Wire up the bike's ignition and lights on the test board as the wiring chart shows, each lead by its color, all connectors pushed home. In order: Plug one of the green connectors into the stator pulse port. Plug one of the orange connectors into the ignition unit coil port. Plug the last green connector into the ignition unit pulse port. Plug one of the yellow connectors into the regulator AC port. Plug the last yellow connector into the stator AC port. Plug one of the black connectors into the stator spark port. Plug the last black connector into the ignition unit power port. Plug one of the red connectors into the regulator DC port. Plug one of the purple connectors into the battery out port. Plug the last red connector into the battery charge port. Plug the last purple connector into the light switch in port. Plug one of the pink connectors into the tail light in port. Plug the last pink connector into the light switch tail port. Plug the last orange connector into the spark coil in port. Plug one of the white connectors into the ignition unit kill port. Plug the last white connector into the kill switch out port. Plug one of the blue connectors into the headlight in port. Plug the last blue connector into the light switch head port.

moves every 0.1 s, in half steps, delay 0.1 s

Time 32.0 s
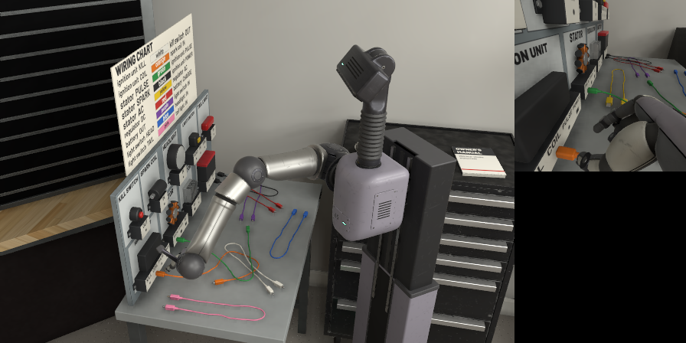C529 R438751564434569531543500590017t512518604i513560606m506536560r491535553e496674568

hold
Rm500501501
hold
hold
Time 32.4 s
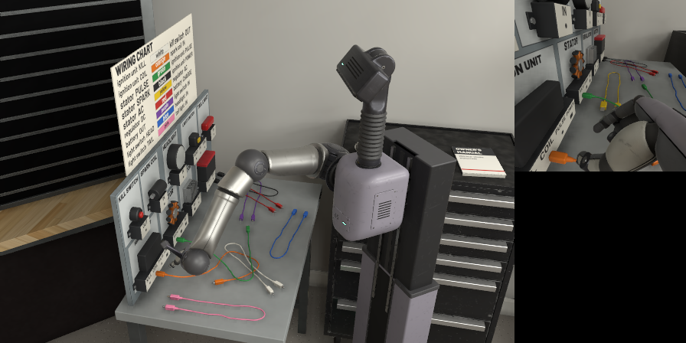C529 R440747563434569531543500590017t512519604i513560606m505536562r491534556e497670568

hold
R505500512500504500500
R508506534500512500500
R516512566497522501500
R526520601497534501500e473492558
R542528631497546501500e465494583
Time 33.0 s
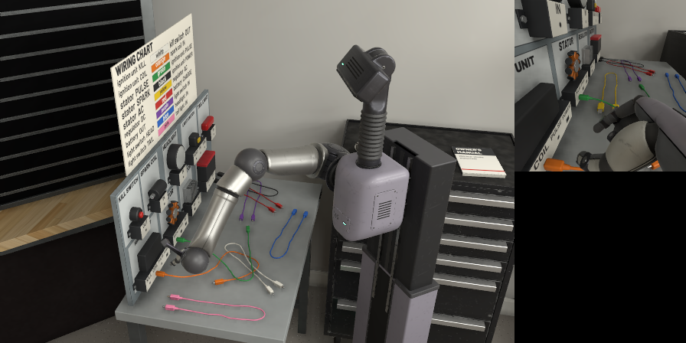C529 R441748568436569534547500588017t512519604i513560606m505537563r491534556e496670570

R560534652499556502500e460500605
R585536662499564502500e462502624
R605536662500568500500e469504637
R626534652500568500500e478508646
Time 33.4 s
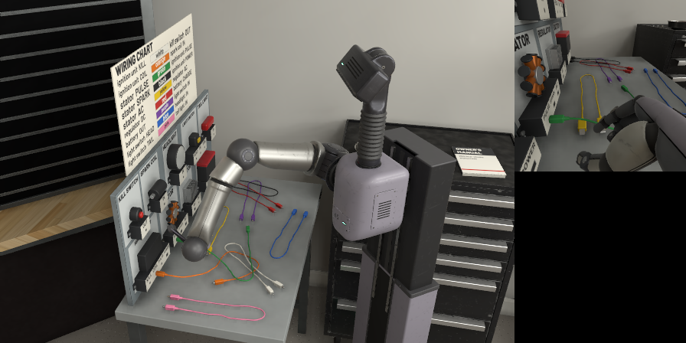C529 R449753590447569550569502572017t512519604i513560606m505537563r491534556e491669585

R637530635501566498500e490512650
R644526614501564498500e501518647
R641518592503558497500e512518638
R631512569503552497500e519522624
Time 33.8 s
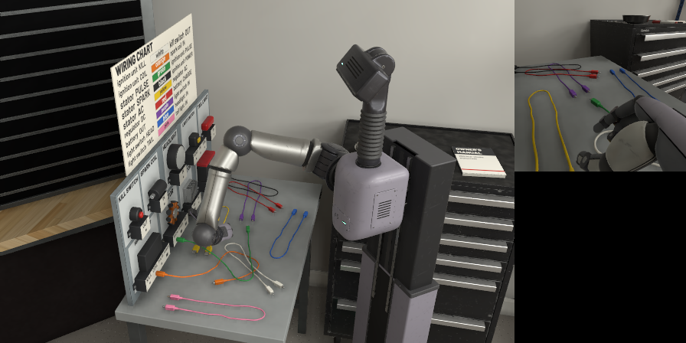C529 R470759614468569565591502542017t512519604i513560606m505537563r491534556e488670608

R615508548503542499500e523524606
R593504532501534498500e523520585
R567502520501524498500e518512556
R541500511e511506531
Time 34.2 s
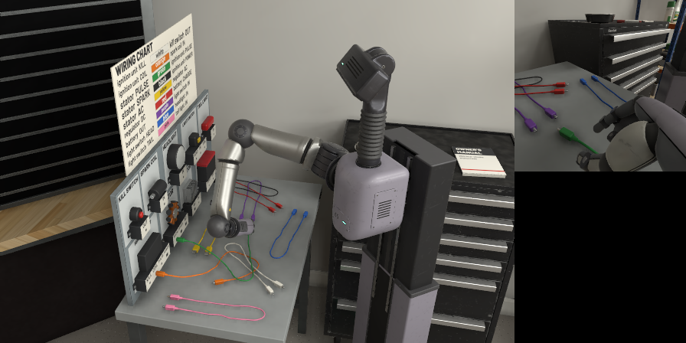C529 R489761624486568572598501519017t512519604i513560606m505537563r491534556e491674626

R520498504501508498500e505504512
Re502504507
R503498499
hold
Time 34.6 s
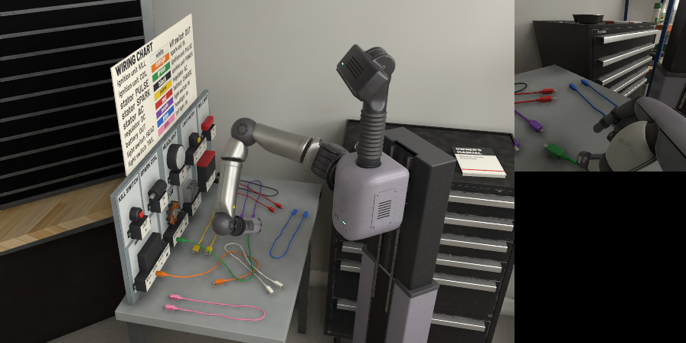C529 R494761626491568573599500512017t512519604i513560606m505537563r491534556e492674630

hold
hold
R501496511
R500496525
R497496543
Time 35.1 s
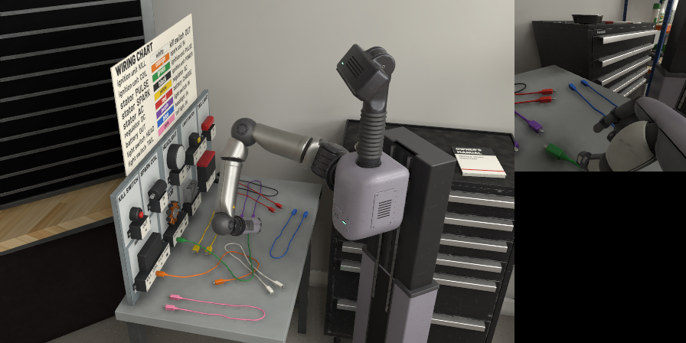C529 R494761626492568573599500512017t512519604i513560606m505537563r491534556e492675630

R495502555
R494516559500502500500
R494534557
R496548545502502501500
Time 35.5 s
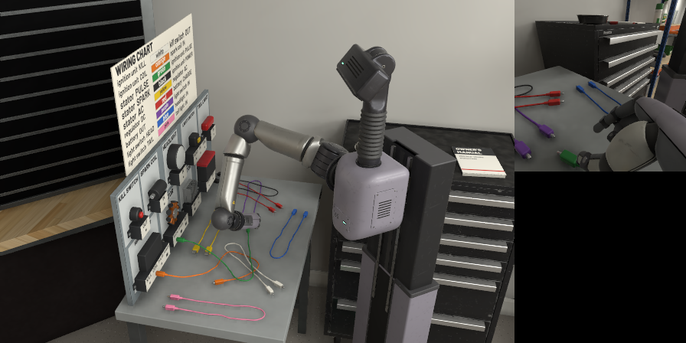C529 R493761634492568572599500511017t512519604i513560606m505537563r491534556e494674635

R498554533502502501500
R500552519
R499546508
R501536503
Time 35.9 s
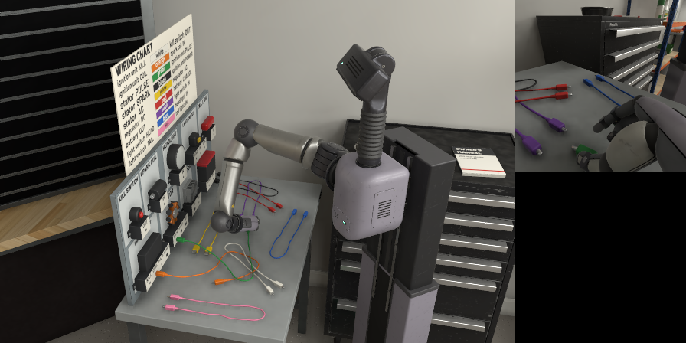C529 R493769640493568573599499510017t512519604i513560606m505537563r491534556e494679635

R501524498
R503514499
hold
hold
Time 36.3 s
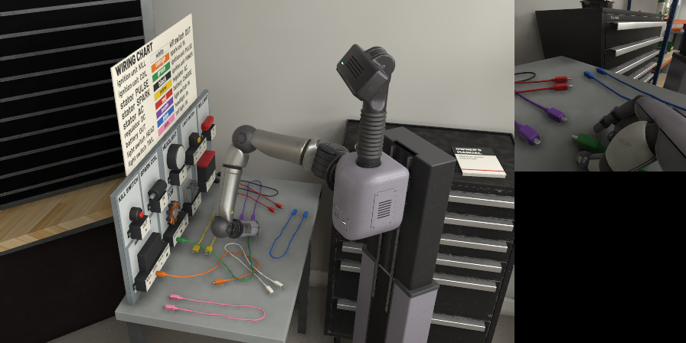C529 R492774641493568573599499510017t512519604i513560606m505537563r491534556e492682633

hold
R501498498
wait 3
Rt501504501i500493500
hold
R503500499t500504500i500493499
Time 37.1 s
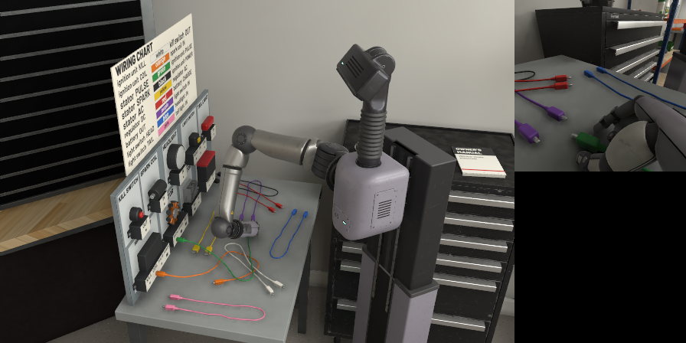C529 R492774641493568573599500510016t512519604i513559606m505537563r491534556e492683633

Rt500505500i500492500
Rt500505500i501494500
Ri501494500
Rt500505500i501493500
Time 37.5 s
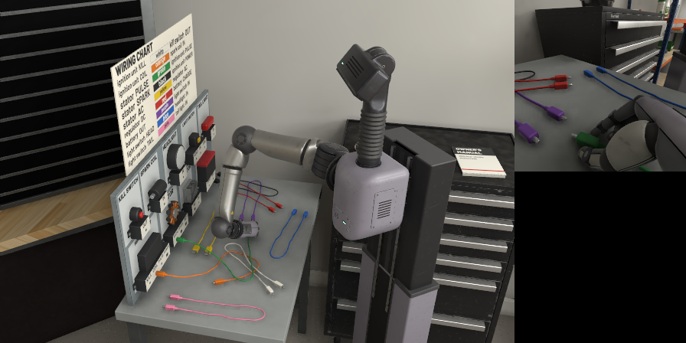C529 R493775641493568573599500510006t513525605i513550606m505537563r491534556e492683633

Rt500504499i501495499
R500500500t501512496i502488495m500500498r500500498
Rt501519493i503482492m500500497
Rt501512496i502489496r500500497
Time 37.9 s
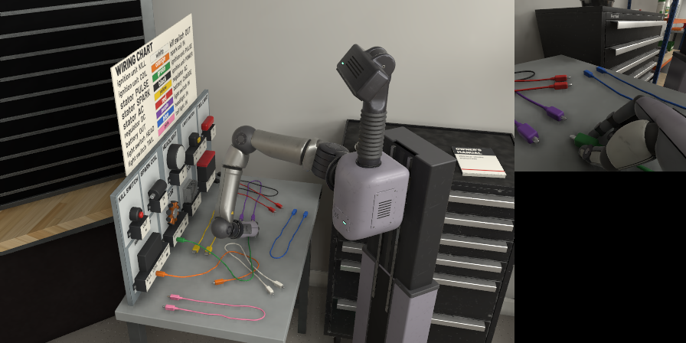C529 R493775641493568573599500510004t513526605i514547606m505537562r491534555e492683633

Rt500509497i501492497m500500497
Rm500500497r500500498
Ri500491496r500500498
Rm500500497r500500498
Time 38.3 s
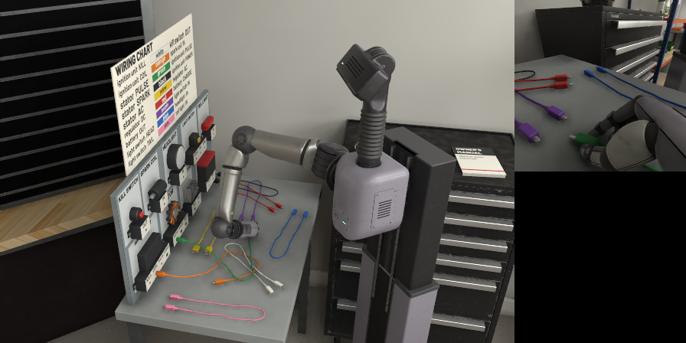C529 R492775641493568573599500510003t513527604i514548606m505537558r491534552e492683633

hold
Rm500500498r500501498
Rm500500498r500501498
hold
Rm500500498r500501498
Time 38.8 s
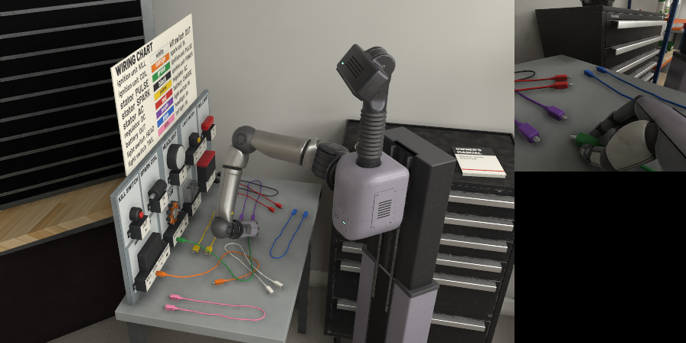C529 R492775641493568573599500510003t513527604i513547605m505537554r491535549e492683633

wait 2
R503478499
R501454498
R498426493499492502500
R493408483500482500500
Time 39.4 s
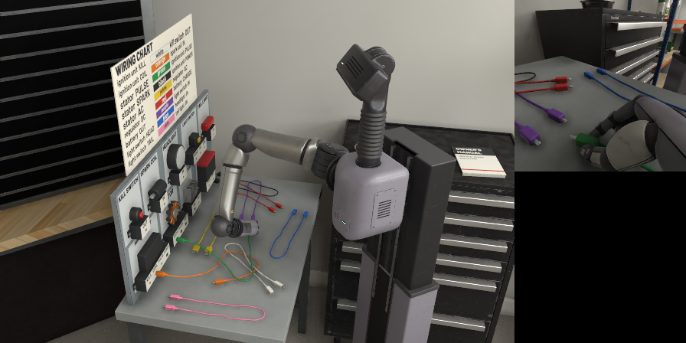C529 R492772641493568573599500510003t512527604i513547605m505537553r491536548e493681634

R478410457500464500500t502511497i502489496m500501499r500501499
R459424430500450500500t502513496i502487495
R441448403502442501500t503515495i503485494
R430470385502440501500t502509497i502491497
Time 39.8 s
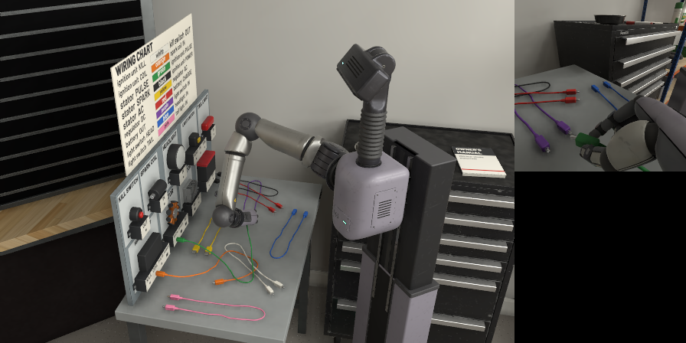C529 R489759636481569570597500525003t513527604i513547605m505538553r491536547e495672635

R425486375502442501500i501492497e463500392
R424496370500444500500t501509498i500491497
R423500368500446500500t502511497i501489496
R423500368498448499500t502510498i502490497
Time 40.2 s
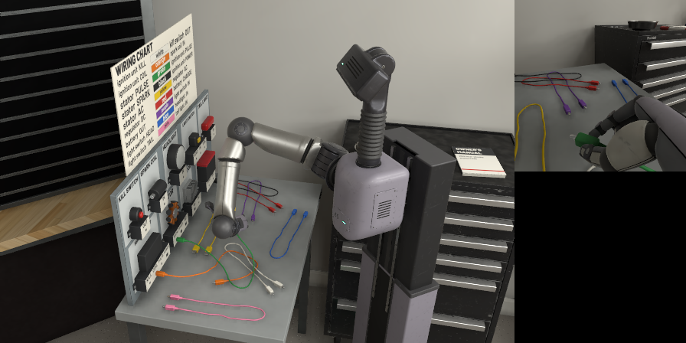C529 R477755617460568561584500555004t513527604i514548605m505538553r491537547e489670618

R420500369500448500500t502512496i502488495
R420500371500446500500t502514495i502486494
R417504379500442500500t502516494i502484493
R414506388498440499500t502518494i503483493
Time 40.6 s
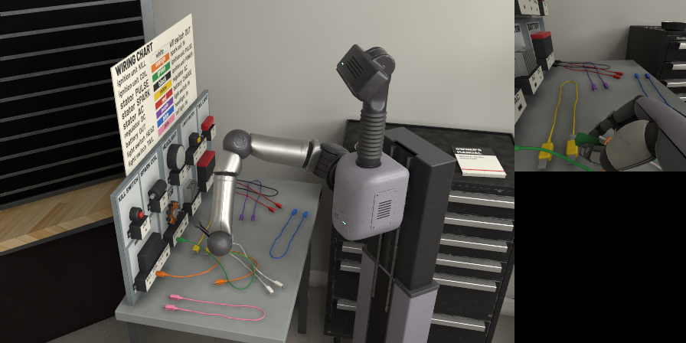C529 R463756596444568548565500576003t513527604i514547605m505538552r491537547e487672601

R410514414497438501500t503519493i504481492
R409522443497442501500
R414528474499454502500i504481491
R422530496500470500500t502519493
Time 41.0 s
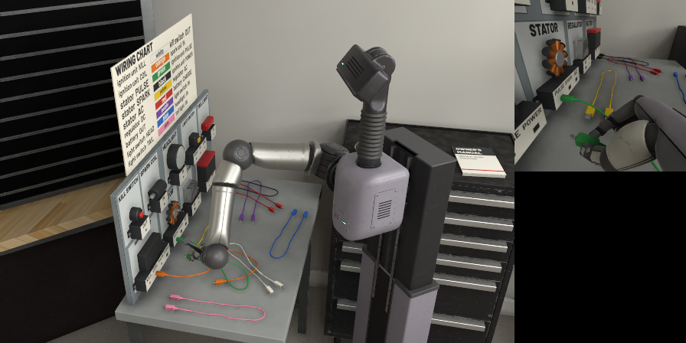C529 R449758580432569527537500593003t513527604i513547605m505538552r491537547e488675591

R439528508500482500500
R455520511
R474512508
Rt502514496i503487495
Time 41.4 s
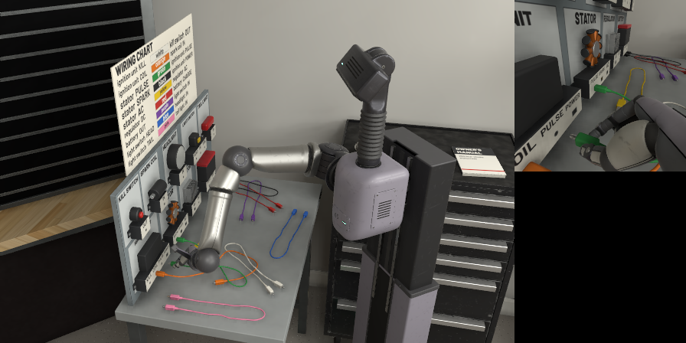C529 R438763579430569518524500597003t513527604i513547605m505538552r491537547e487679590

Rt501508497i501492497
hold
Ri500491497
Rt501509498
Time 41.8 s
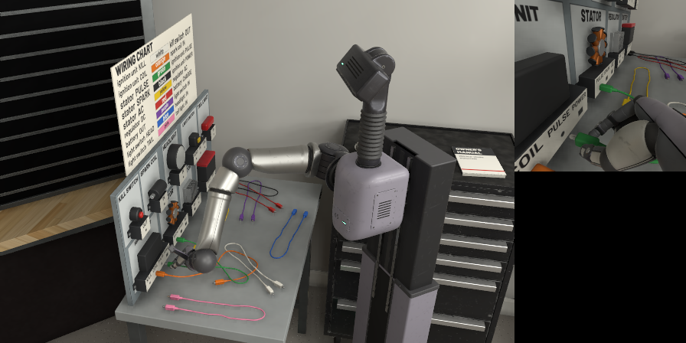C529 R436763580429569517524500597004t513527604i513548605m505538552r491537547e487680590

hold
R498498499500502500500
R492498499499504496500
R489500501
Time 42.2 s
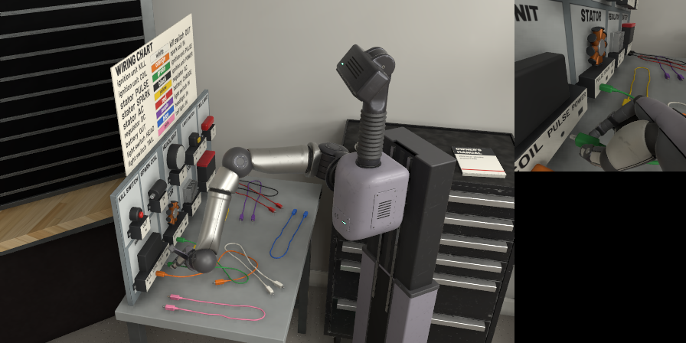C529 R436763580429569517524500597004t513527604i513548606m505538552r491537547e487680590

R489500501499502496500
R491500501
R491498501
R491496501
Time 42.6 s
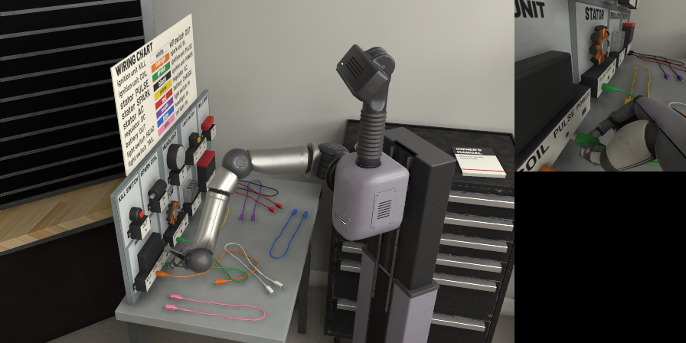C529 R434764580431570518525500597004t513527604i513548606m505538552r491537547e487681590

R491496501
R493496502
hold
Rt502511497i502488496
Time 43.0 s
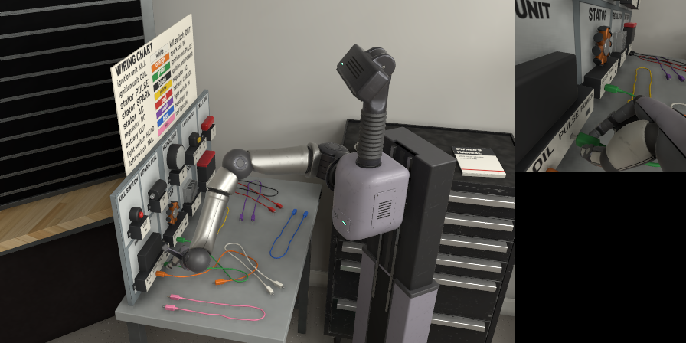C529 R433763580431571518525500597003t513527604i513548606m505538552r491537547e487681590

Rt503513496i503487495
Rt503515495i503485494
Rt503516494i503483492
Rt503519493i502480491
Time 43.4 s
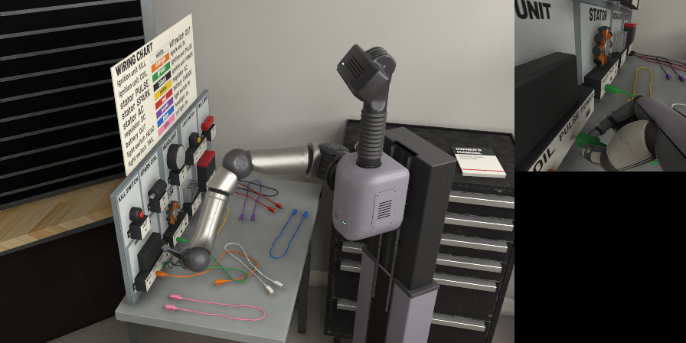C529 R433763580431571518525500597003t513527604i515548606m505538552r491537547e487681590

Rt504519493
R499500497500502500500t505529486i506471483m500500501
R497500495500504500500t507534481i508466477
R494500494500508500500t507535480i508465476
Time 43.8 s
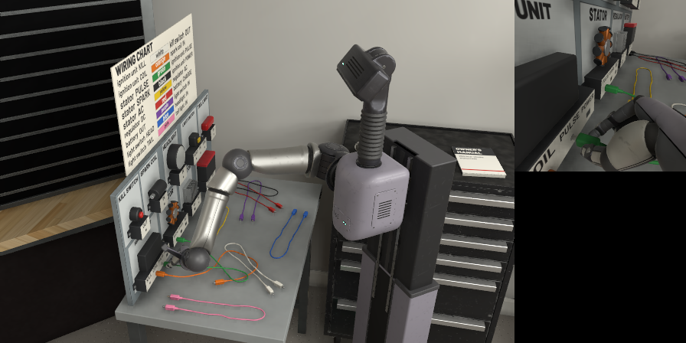C529 R432763580432571518526500597002t512528604i514547606m505538553r491537547e487681590

R492500493500510500500
R487500494500510500500m500500499
R485500495500510500500
R486500498499508502500
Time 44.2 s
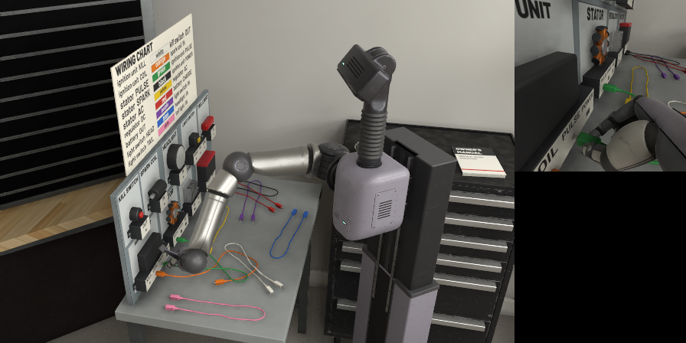C529 R432764580433571522530500595001t513529604i513548606m505538553r491537547e487683589

R488500498
hold
hold
R490500499500500500500
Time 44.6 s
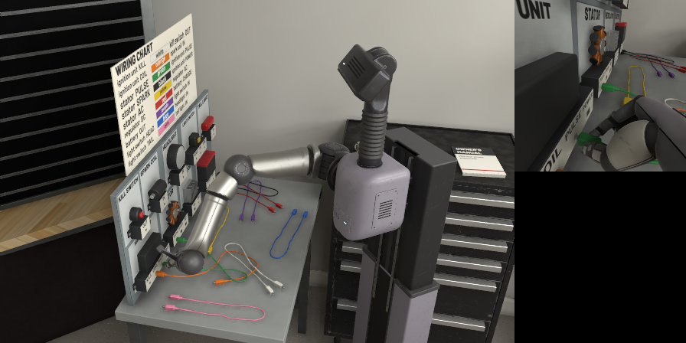C529 R431763579433571524534500594001t512529603i513548606m505538552r491537547e487685588

hold
hold
hold
R487502500499504502500
R484502499499508502500
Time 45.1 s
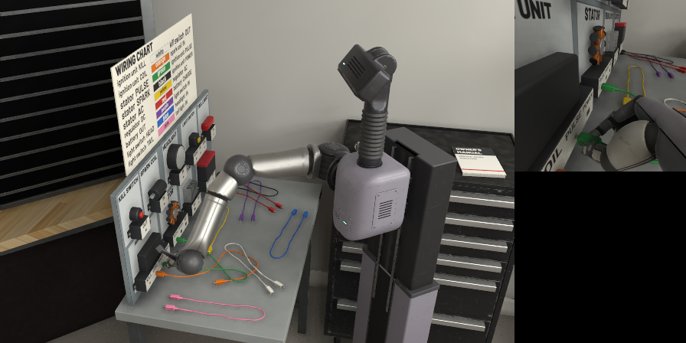C529 R431763579434571524534500594001t513530603i513548606m505538552r491537547e487685587

R480502498499510502500
R477502499500508500500
R479502501t508532483
R480502502499502502500t506533481
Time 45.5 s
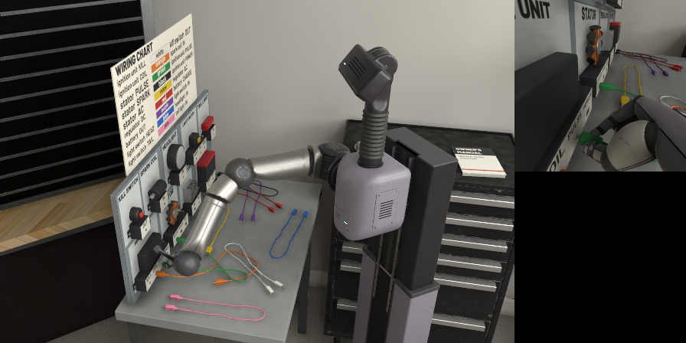C529 R431764579435571528539500592000t511531603i513549606m505538552r491537547e488687586

hold
hold
hold
hold
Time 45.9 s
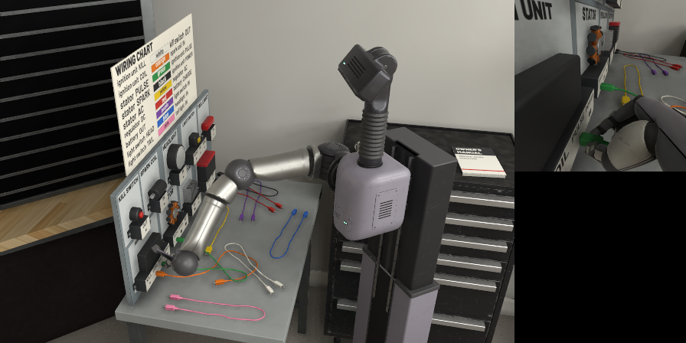C529 R430764580435571528540500592000t509532602i513550606m505538552r491537547e488688586

Rt508530483i509461475
R492502499t504517493i504478491
R497502501t500501500i500499500
R501502503t500499500i500501500
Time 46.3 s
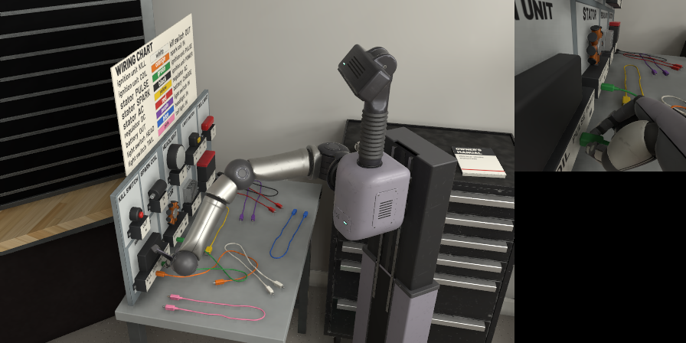C529 R430763580435571528540500592000t509532602i513551606m505538552r491537547e488688586

R505502504t500497500i499502500
R512494502t501496500i500503499
R523474495t501492500i499507499m500500502r500499502
R533458490500488500500t503485501i500511499m500498504r500498505
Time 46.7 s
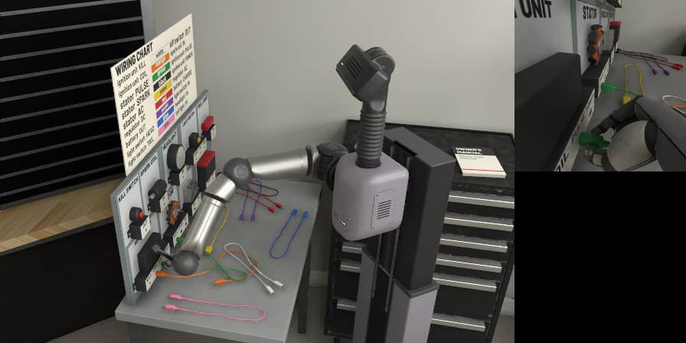C529 R430764580435571528539500592006t509528603i513554606m505538552r491537547e487686587

R540450488501470498500t503488501i500509499m500499504r500498505
R542456493501448498500t502493501i500504500m500499506r500498506
R544466501501430498500i500501500m500500505
R546482515501418498500m500500505r500500503
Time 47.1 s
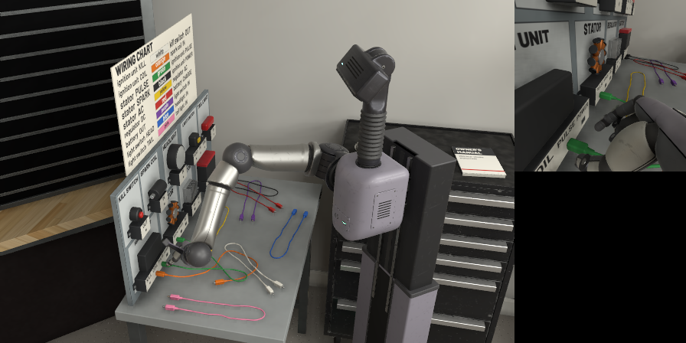C529 R435757578431571516523500597022t512516604i512563605m505537558r491534553e487677591

R545496529501412498500
R549506549501410498500m500500502
R555510570501412498500
R563508592499418497500
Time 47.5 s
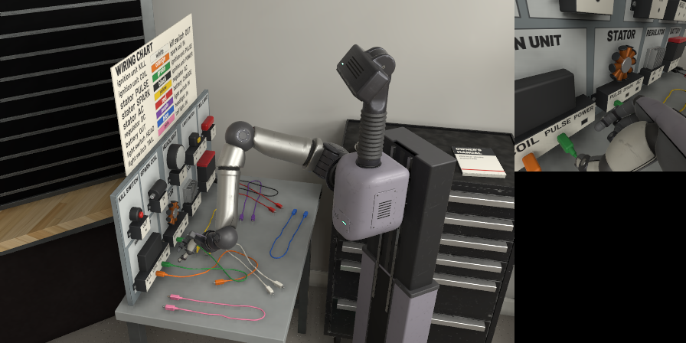C529 R442756583431571483475499597022t512516604i512563605m505536562r491534555e489665601

R571502607498426499500
R574498616497430501500t501500500
R573496620495432503500
R563500617494430504500
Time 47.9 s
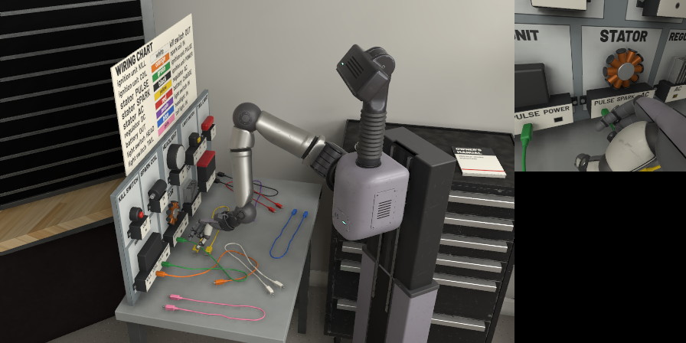C529 R451756600444570457438499579021t512516604i512563605m505536562r491534555e494658621

R550508611495426503500
R539520601497422501500
R529532587500424500500
R521542566503430499500
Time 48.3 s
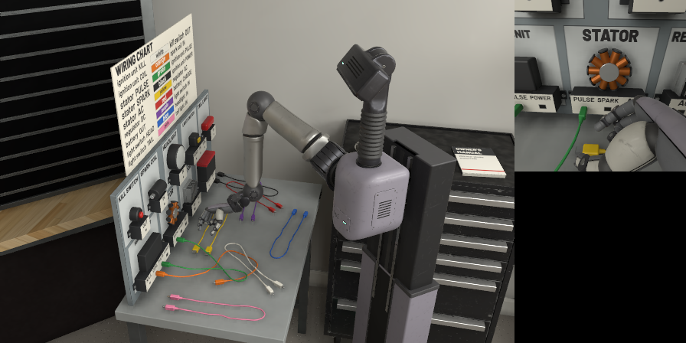C529 R459757616464567436413499549022t513516604i512563605m505536562r491534555e504657640

R513548538503442499500
R506546514503460499500
R501540496
R499528491500490500500
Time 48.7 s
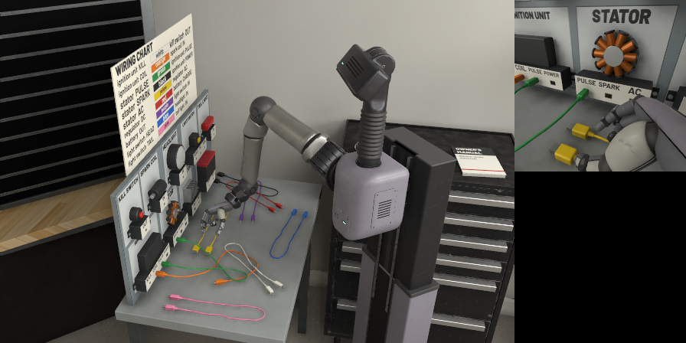C529 R461764623485568428402500521022t513516604i512563605m505536562r491534555e506664648

R501514492500496500500
hold
R501500496
hold
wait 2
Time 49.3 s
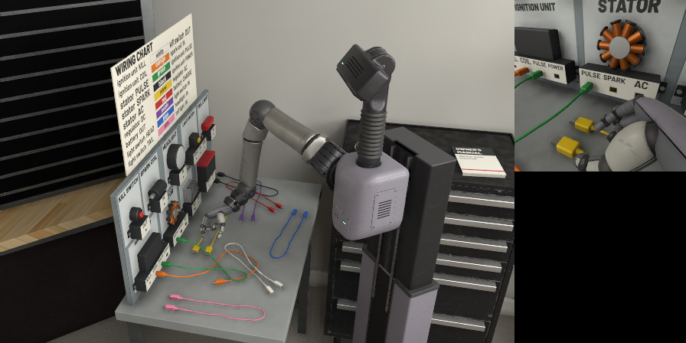C529 R461767622487568428402500518022t513516604i512563605m505536562r491534555e506667649

hold
hold
R499500497
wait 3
R500510485
R498522472
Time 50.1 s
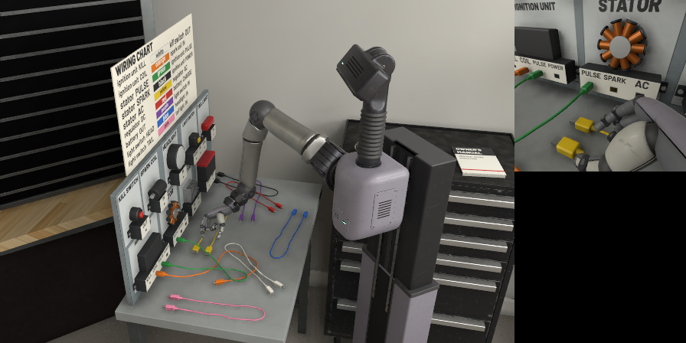C529 R461767621487568428402500518022t513516604i512563605m505536562r491534555e506668649

R497532463
R495532463
R495526471
R497518478
